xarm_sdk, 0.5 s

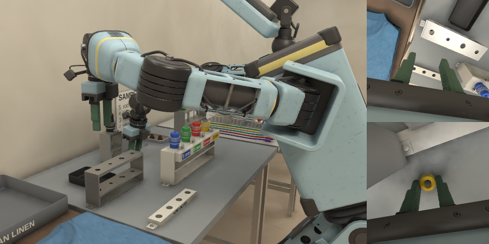R 648 -54 24, 16 -4 -99, -25 -97 0, 28. L 557 307 246, 0 0 -100, 1 -100 0, 44. Base. Camera 42 1107 501, 32 -91 -26, -94 -33 2
right.set_servo_cartesian([648.1, -54.4, 24.1, -179.9, -9.4, -14.7])
right.set_gripper_position(218)
left.set_servo_cartesian([556.6, 307.1, 246.2, -179.9, 0.1, 0.5])
left.set_gripper_position(341)
base.move(0.0, 0.0, 0.0)

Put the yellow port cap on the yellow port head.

right.set_servo_cartesian([605.2, -73.0, 106.5, -179.9, -9.3, -14.7])
right.set_gripper_position(172)
left.set_servo_cartesian([556.5, 307.0, 246.3, -179.9, 0.1, 0.5])
base.move(-0.1, -0.1, 0.0)
